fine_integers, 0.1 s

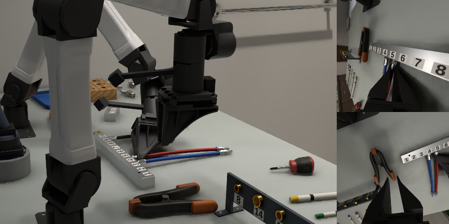R 267 -210 919, -2 0 -100, 8 100 0, 21. L 277 -41 818, -19 -73 -65, -7 67 -74, 10. Camera -97 -1124 1278, 36 88 -30, 93 -37 2
26653,-21017,91950,-1228,-31216,-6,2092,27716,-4127,81784,-272,-26828,11960,1018

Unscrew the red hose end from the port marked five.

26642,-20999,91948,-1220,-31214,-1,2101,27734,-4196,81820,248,-27760,8825,17
